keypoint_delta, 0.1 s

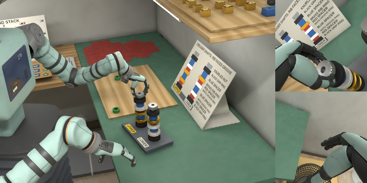R -105 708 842, 4 94 34, 99 0 -12, 81, tips 13 -10 103, 18 89 104, 3 90 105. L -35 779 1369, 0 100 1, -88 0 -48, 33, tips 15 -15 104, 20 -60 105, 5 -60 105. Base. Camera 1765, -3 49 87, 100 6 0

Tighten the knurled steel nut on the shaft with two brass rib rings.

R500500500501500500501500500t500500500 L500500502509501521492501474t498488498i499504499m500505498 B500500500
